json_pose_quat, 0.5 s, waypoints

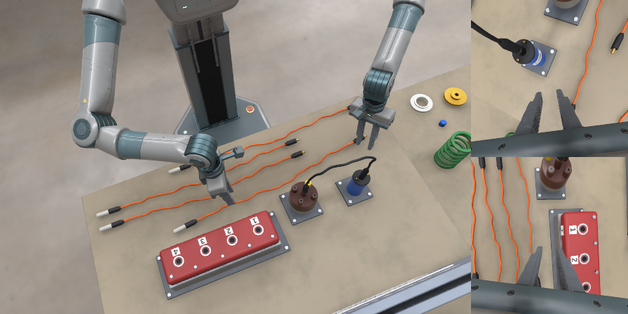R 653 -133 199, 18 15 -97, 97 -21 15, 31. L 624 367 137, 25 -4 -97, -83 -52 -20, 31. Base. Camera 1050 -188 1260, -43 10 -90, 35 93 -7
{"right": {"position": [0.653, -0.133, 0.199], "rotation": [0.000, -0.768, -0.629, -0.117], "gripper": 0.031}, "left": {"position": [0.624, 0.367, 0.137], "rotation": [0.046, -0.864, 0.487, -0.119], "gripper": 0.031}, "base": [0.000, 0.000, 0.000]}

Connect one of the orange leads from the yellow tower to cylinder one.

{"right": {"position": [0.634, -0.244, 0.134], "rotation": [-0.165, -0.695, -0.691, 0.111]}, "left": {"position": [0.576, 0.396, 0.094], "rotation": [0.153, -0.773, 0.604, 0.116], "gripper": 0.030}}
